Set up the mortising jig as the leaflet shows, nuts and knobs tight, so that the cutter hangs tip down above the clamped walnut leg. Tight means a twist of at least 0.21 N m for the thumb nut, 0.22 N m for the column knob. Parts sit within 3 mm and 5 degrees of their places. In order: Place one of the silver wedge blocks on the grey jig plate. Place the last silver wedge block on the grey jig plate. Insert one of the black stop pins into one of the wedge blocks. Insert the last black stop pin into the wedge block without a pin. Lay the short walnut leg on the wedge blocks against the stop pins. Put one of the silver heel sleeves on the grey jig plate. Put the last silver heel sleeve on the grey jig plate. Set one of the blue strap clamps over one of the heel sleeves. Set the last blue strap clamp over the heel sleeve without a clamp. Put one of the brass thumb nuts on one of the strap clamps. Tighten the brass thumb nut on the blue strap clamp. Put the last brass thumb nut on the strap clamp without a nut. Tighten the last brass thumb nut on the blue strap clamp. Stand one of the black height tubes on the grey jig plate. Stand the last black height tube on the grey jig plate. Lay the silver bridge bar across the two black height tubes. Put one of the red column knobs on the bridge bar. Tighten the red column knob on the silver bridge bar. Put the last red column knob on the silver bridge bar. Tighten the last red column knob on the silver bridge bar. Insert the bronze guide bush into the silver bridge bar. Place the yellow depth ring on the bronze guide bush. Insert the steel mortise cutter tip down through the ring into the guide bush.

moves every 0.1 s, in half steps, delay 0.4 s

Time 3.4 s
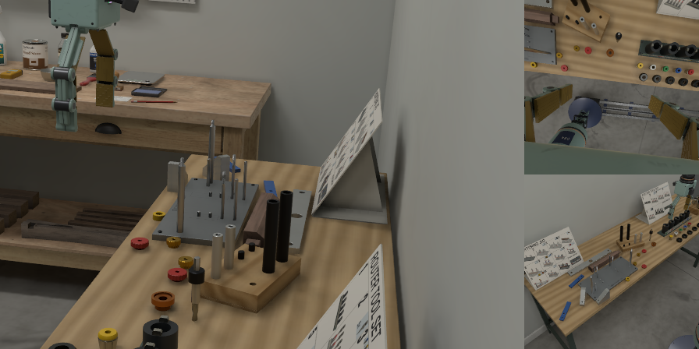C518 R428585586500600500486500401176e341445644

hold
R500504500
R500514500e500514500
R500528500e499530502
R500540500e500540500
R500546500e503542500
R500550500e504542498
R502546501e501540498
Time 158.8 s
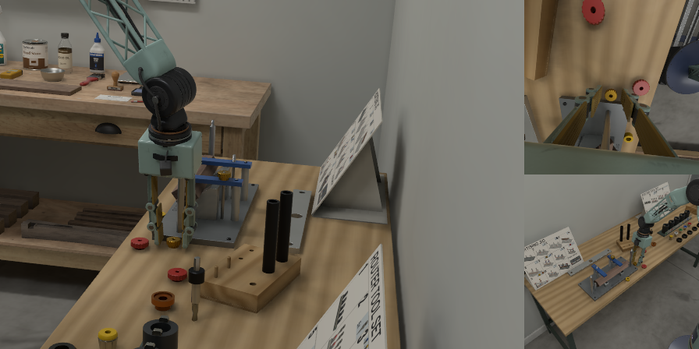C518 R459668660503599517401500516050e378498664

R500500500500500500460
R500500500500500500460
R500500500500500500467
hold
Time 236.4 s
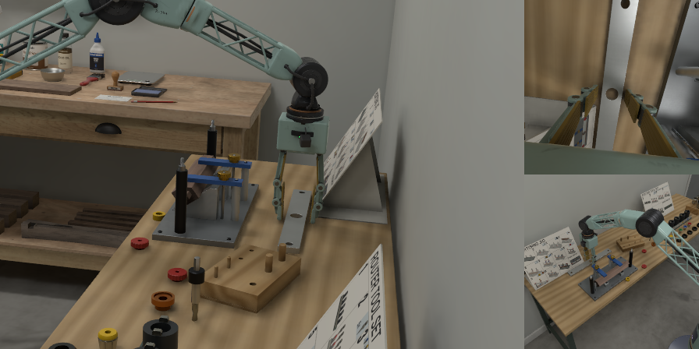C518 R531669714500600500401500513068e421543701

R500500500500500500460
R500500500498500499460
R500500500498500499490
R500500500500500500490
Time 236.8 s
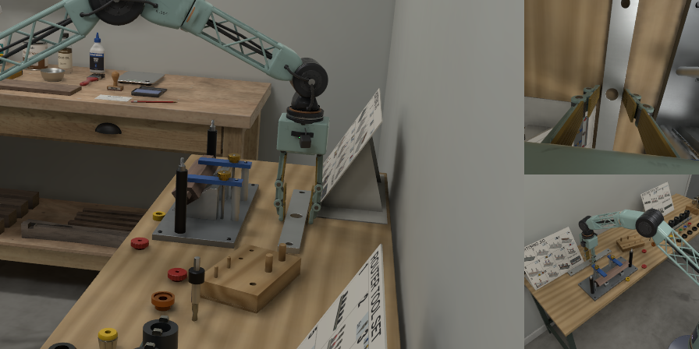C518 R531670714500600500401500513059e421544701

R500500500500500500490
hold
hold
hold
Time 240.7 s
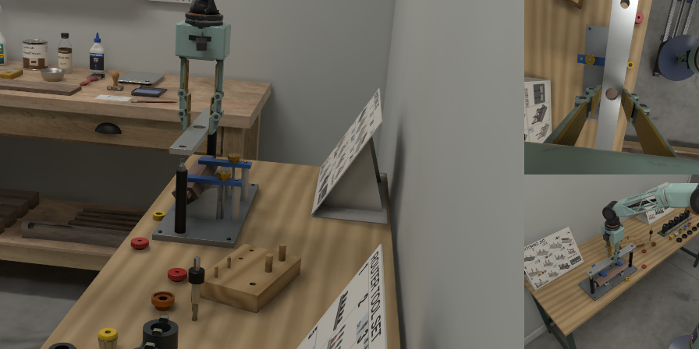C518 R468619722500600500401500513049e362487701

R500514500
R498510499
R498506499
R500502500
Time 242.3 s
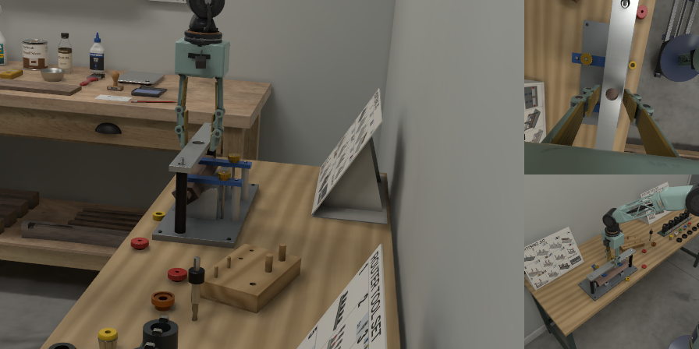C518 R468629721500600499401500513062e366489702

R500448482500490500496
R499456455500478500500
R499476426499464502500
R499490399500452503500
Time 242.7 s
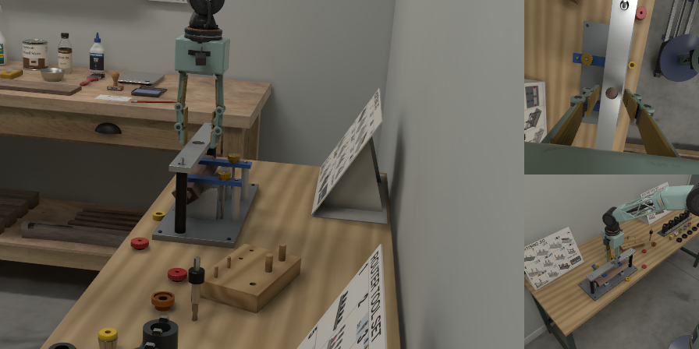C518 R468626721500600499401500513062e365488702

R499494387502444501500
R498496378500440500500
R498496378497440500500
R498498378497440500500
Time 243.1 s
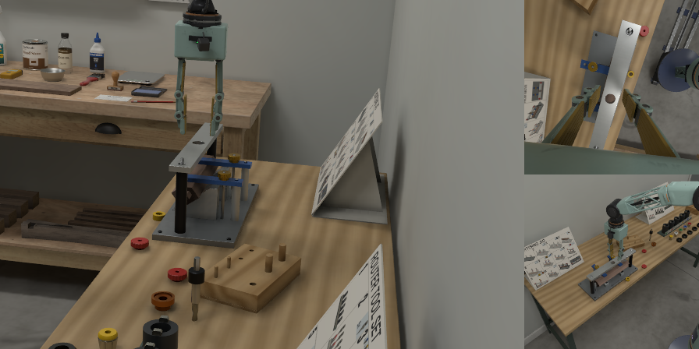C518 R468617712500600499400500495058e360485697

R498498378497440500500
R498496378496442502500
R498496378494442500500
R499498377496440499500
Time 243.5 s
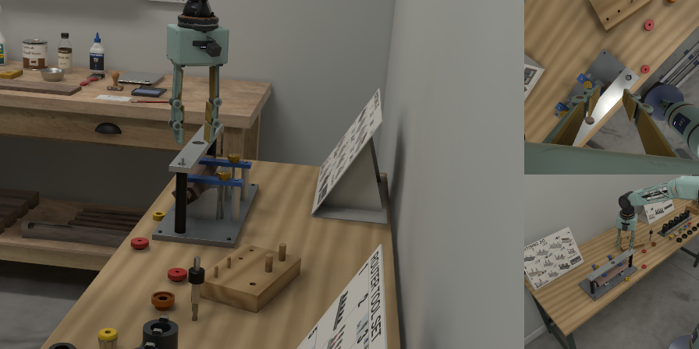C518 R467616686500600501412500452058e359484685

R498500378496440499500
R500508379496442499500
R499518384496444499500
R499544399494452500500
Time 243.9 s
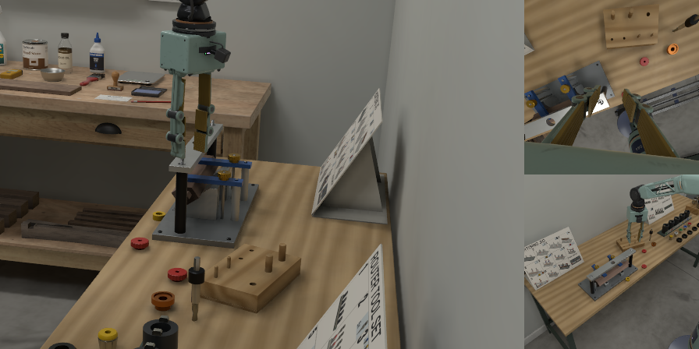C518 R467615662500600501438501422058e359485674

R499572423494462500500
R502596452496476499500
R499610473496488499500
R501614490
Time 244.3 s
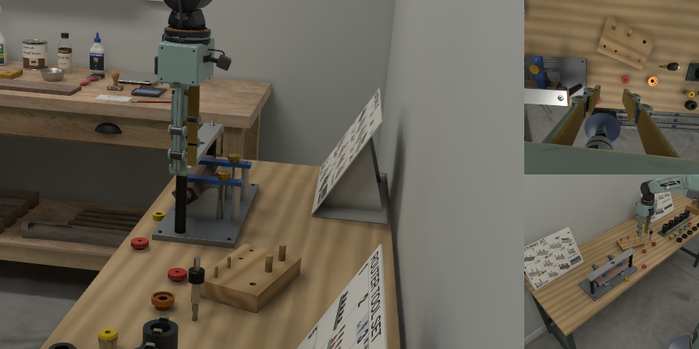C518 R467616635500600502479502402058e361487662

R500606500
R500588503
R502568504
R500546503498500499500
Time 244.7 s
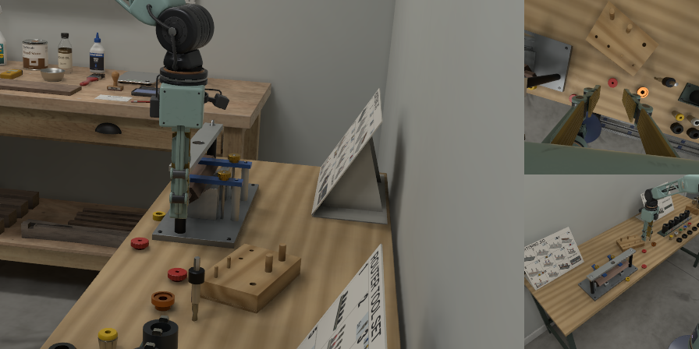C518 R466633620500600502505502400058e370494654

R500528503
hold
hold
R500502500
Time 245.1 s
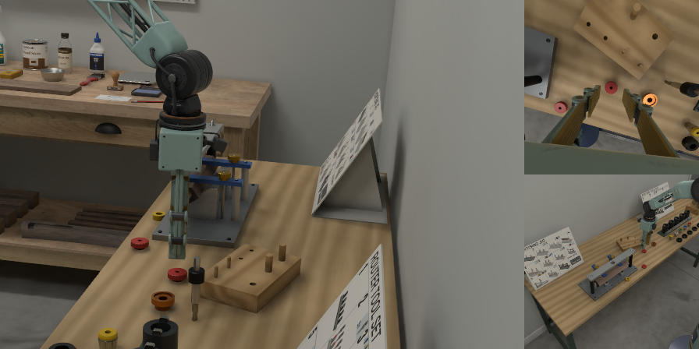C518 R466654619499600500506500400058e378500651

R500502500
hold
hold
R500510500
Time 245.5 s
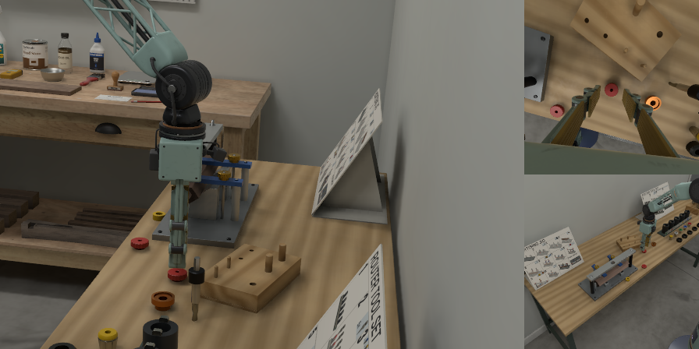C518 R466659620500600500506500400058e379501651

R500522500
R500534500
R500538500
R500530500
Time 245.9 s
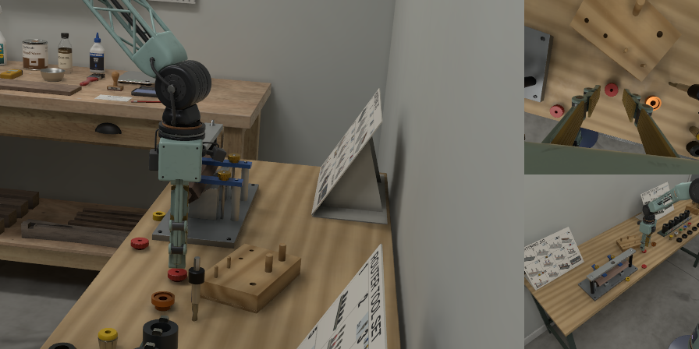C518 R466659620500600500506500400058e379501651

R500520500
hold
hold
hold
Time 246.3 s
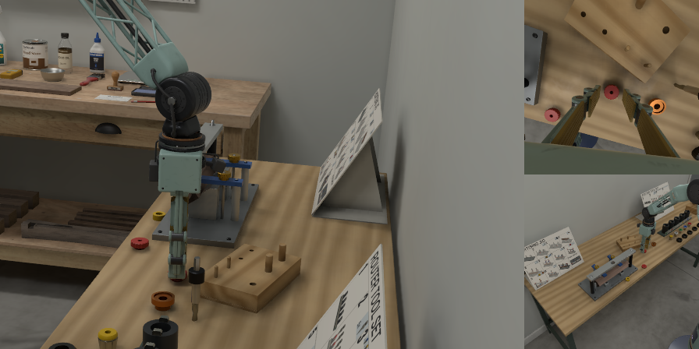C518 R466666620500600500506500400058e382504650

R500500500500500500460
R500502500500500500460
R500500500500500500460
R500500500500500500460
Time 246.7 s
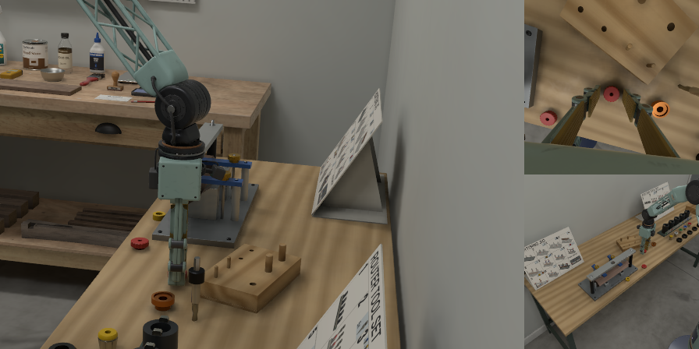C518 R466669620500600500506500400058e384505650

R500500500500500500460
R500500500500500500490
R500500500500500500490
R500500500500500500490
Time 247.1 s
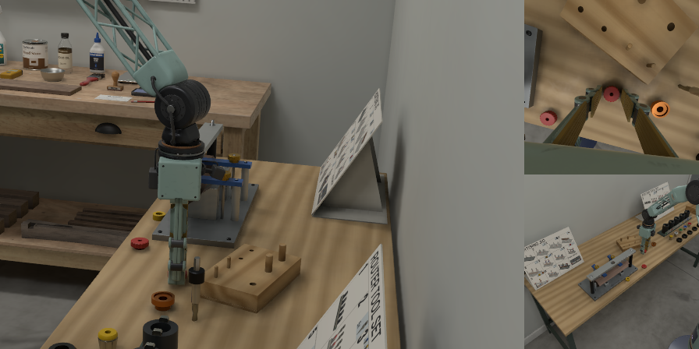C518 R466669620500600500506500400043e384505650

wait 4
R500486500
R500470500
R500442500
R500420500
R499394502
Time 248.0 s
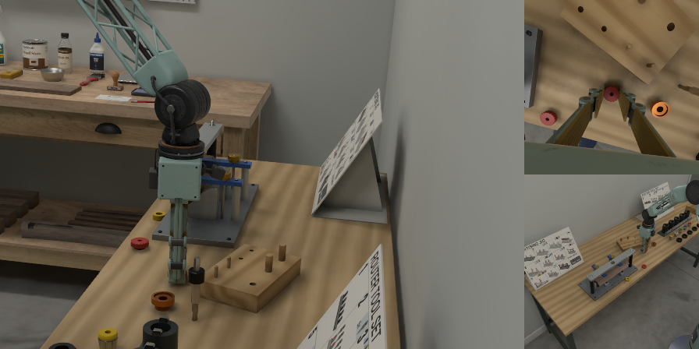C518 R466669620500600500506500400038e384505650

R499382502
R499376507502496501500
R501380517502488501500
R503394539500474503500
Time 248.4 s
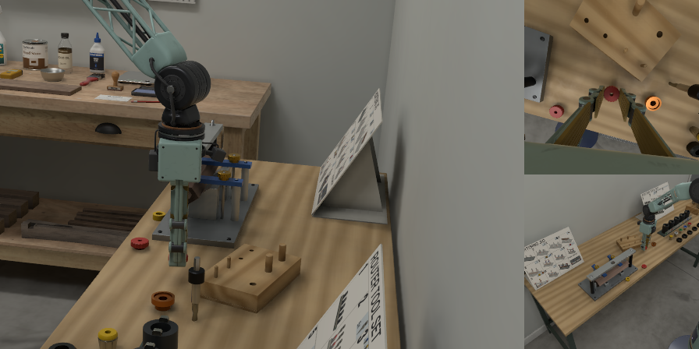C518 R466657620500600500506500400038e378500652

R506414565500460503500
R506442589500446503500
R506464605500436503500
R505482612502432501500
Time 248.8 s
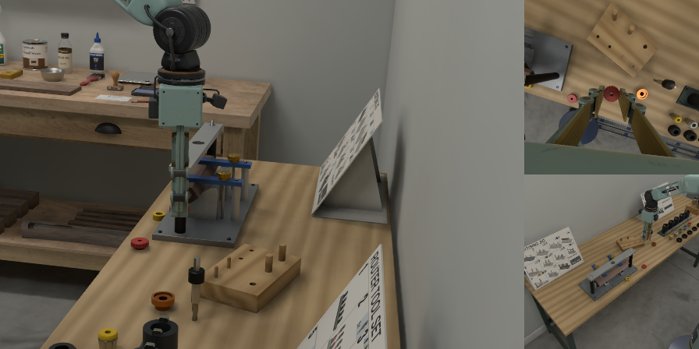C518 R466630622501600500510500400038e366491657

R505492612502430501500
R505494612504430501500
R508496611504432501500
R507496610504432501500
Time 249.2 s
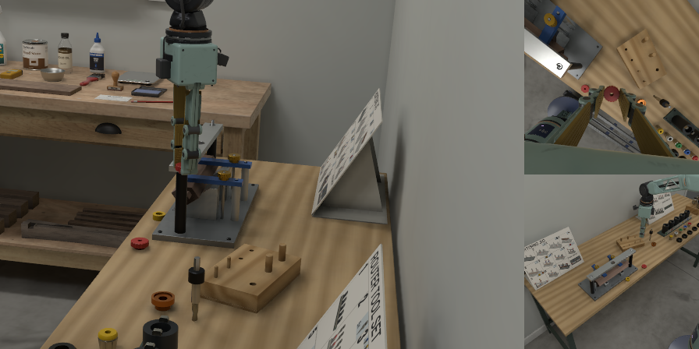C518 R467616640501600499547499412038e361486667

R505496612503430500500
R504496610503430500500
R507496610503432500500
R507496610504432501500
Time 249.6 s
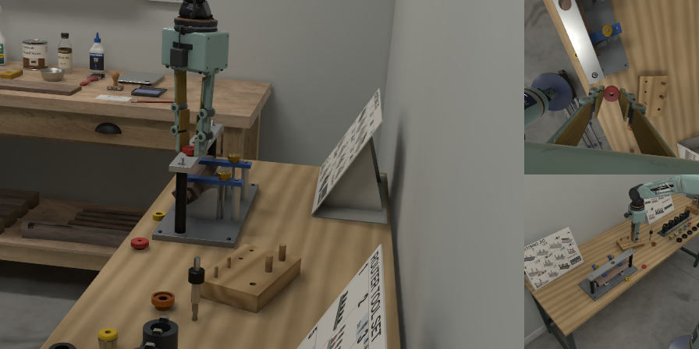C518 R468614661500600498582499442038e360485677

R505496612503432503500
R507496610504432501500
R507498610503430500500
R505496609503430500500
